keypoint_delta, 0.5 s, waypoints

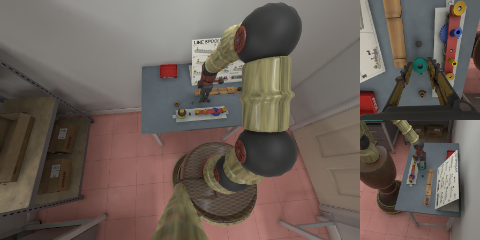R 149 827 481, 0 100 1, 10 1 -100, 41. Camera 904, 0 93 36, 100 0 0

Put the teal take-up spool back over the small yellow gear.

R507461456501500489499499508
